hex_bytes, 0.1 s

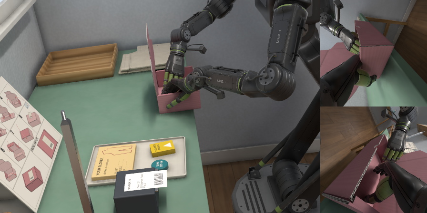R -59 801 1692, -41 91 -6, 7 -3 -100, 81, tips 12 -1 124, 19 94 126, 4 95 125, -13 96 122, -27 96 106. L -71 788 1532, -71 70 -3, 3 0 -100, 7, tips 11 -43 123, 21 -67 124, 4 -64 125, -13 -64 121, -27 -67 109. Base. Camera 1598, -6 46 89, 99 14 0

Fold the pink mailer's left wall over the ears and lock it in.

79F7A57378137FF8392A58008008008008008008008008008008008008008008007C88027D4800800800FF5800800800800800800800800800800800800800800800800800800
